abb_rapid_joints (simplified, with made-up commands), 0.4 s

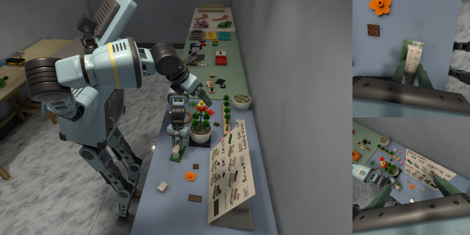R joints -13 142 35 88 -31 57 -24, 526 -245 1330, 40 41 -82, 71 -70 0, 110. L joints 93 9 -115 88 -94 52 -19, 408 -30 840, -3 -20 -98, -99 16 -1, 31. Torso joints 501. Base. Camera 570 -888 1753, -14 76 -63, 99 16 -3
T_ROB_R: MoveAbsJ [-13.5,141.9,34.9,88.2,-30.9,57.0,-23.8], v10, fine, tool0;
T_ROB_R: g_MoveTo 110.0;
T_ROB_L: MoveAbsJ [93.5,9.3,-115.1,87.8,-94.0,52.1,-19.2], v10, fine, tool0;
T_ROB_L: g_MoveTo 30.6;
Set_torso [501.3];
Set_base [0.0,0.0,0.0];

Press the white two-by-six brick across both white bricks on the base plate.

T_ROB_L: MoveAbsJ [92.3,8.2,-115.0,85.4,-93.7,51.9,-20.9], v30, fine, tool0;
T_ROB_L: g_MoveTo 0.0;
Set_base [0.1,0.1,0.0];
